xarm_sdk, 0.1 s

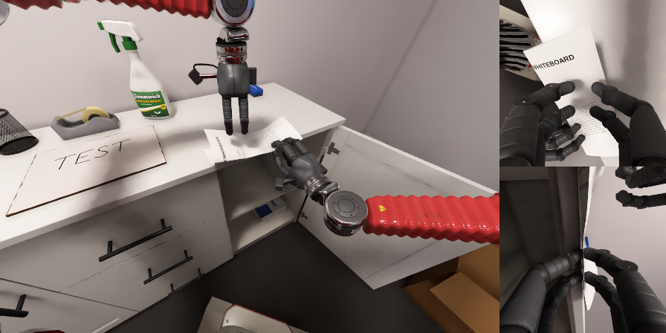R 587 44 822, 77 64 0, 1 0 100, 0, tips 18 -6 148, 18 7 148, -18 7 148, -18 -8 148. L 553 162 890, 0 0 -100, 93 37 0, 20, tips 18 18 146, 18 -18 146, -18 -18 147, -18 18 147. Head 16 44. Camera 191 23 1119, 69 20 -70, 28 -96 0
right.set_servo_cartesian([587.0, 44.1, 822.1, 90.2, -0.2, 130.0])
right.set_gripper_position(0)
right.move_thumb(18.0, -5.7, 147.6)
right.move_index(18.4, 7.1, 148.1)
right.move_middle(-18.4, 6.9, 148.1)
right.move_ring(-18.4, -7.5, 148.1)
left.set_servo_cartesian([552.9, 162.3, 890.3, 180.0, 0.1, 111.7])
left.set_gripper_position(135)
left.move_thumb(18.4, 18.1, 146.5)
left.move_index(18.4, -18.0, 146.5)
left.move_middle(-18.4, -17.8, 146.6)
left.move_ring(-18.4, 17.7, 146.6)
head.move(16.0, 44.1)

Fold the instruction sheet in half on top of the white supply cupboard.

right.set_servo_cartesian([587.0, 43.9, 822.0, 90.2, -0.2, 130.0])
right.move_thumb(18.0, 27.2, 124.3)
right.move_index(18.4, -38.4, 111.7)
right.move_middle(-18.4, -37.5, 111.8)
right.move_ring(-18.4, 37.3, 112.7)
left.set_servo_cartesian([548.6, 167.6, 888.9, 180.0, 0.1, 120.5])
left.set_gripper_position(136)
left.move_thumb(18.4, 18.1, 146.3)
left.move_index(18.4, -17.9, 146.2)
left.move_middle(-18.4, -17.9, 146.7)
left.move_ring(-18.4, 17.9, 146.6)
